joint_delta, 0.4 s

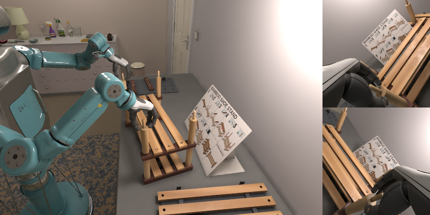R joints 76 31 -37 77 57 -87 2, 628 -235 332, 0 0 -100, 90 43 0, 28, tips 15 25 124, 21 68 125, 4 68 125. L joints 71 34 -42 106 47 -102 43, 547 192 331, 0 -1 -100, -100 6 0, 27, tips 16 -26 124, 21 -68 125, 4 -68 125. Torso joints 336. Base. Camera 609 -775 767, 13 82 -55, 99 -15 0

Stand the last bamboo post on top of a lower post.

R500499500499500501499492t500503500i500494500m500494500 L499499499500499501500487t500494500i500509500m500509500 B500500500
